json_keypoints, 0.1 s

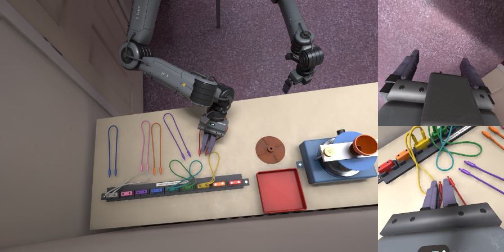R 570 -389 801, 51 -57 -64, -74 -67 0, 14. L 445 129 629, 0 0 -100, 0 -100 0, 94. Base. Camera 790 -454 1638, -37 5 -93, 43 89 -12
{"right": {"points": [507.9, -320.3, 878.2, 581.9, -377.5, 801.2, 557.1, -400.0, 801.3]}, "left": {"points": [444.8, 129.3, 749.4, 444.9, 72.3, 629.4, 444.9, 186.3, 629.3]}, "base": [0.0, 0.0, 0.000]}

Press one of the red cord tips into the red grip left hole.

{"right": {"points": [508.2, -320.8, 874.3, 582.0, -377.5, 796.8, 557.2, -400.0, 796.9]}, "left": {"points": [444.8, 130.2, 749.1, 444.8, 73.2, 629.1, 444.8, 187.2, 629.1]}}
